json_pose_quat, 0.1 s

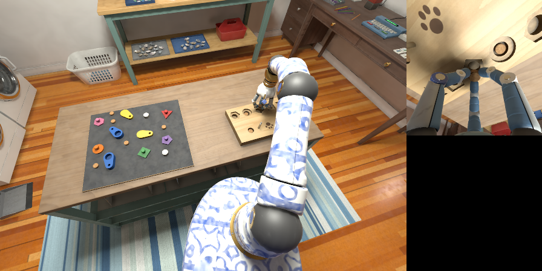R 654 -73 71, 1 0 -100, 68 73 1, 19, tips 0 -17 146, 16 9 146, -16 9 146. Base. Camera -20 159 775, 53 6 -85, 12 -99 0
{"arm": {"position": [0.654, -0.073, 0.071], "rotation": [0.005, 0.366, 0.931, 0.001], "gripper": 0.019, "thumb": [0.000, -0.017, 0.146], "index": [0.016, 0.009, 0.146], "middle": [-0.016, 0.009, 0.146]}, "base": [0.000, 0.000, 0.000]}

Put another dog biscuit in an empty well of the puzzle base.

{"arm": {"position": [0.653, -0.075, 0.060], "gripper": 0.005, "thumb": [0.000, -0.011, 0.143], "index": [0.008, 0.004, 0.143], "middle": [-0.009, 0.005, 0.143]}}
